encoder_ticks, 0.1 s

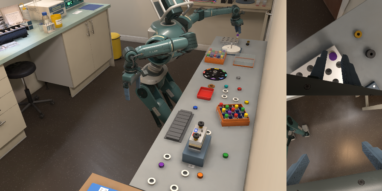R joints 121 26 69 109 62 86 40, 57 -589 192, 0 0 -100, 0 -100 0, 110. L joints 94 85 -89 58 82 -76 18, 399 738 90, 22 23 -95, 71 -71 0, 29. Torso joints 338. Base. Camera 615 -1585 915, -38 75 -55, 91 42 -5
3430,2348,2828,3292,2751,3030,2502,110,3119,3020,1030,2713,2979,1178,2258,29,338,0,0,2048

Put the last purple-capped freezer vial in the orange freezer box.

3429,2348,2828,3292,2751,3030,2502,110,3089,3025,1019,2717,2998,1214,2263,29,338,0,0,2048
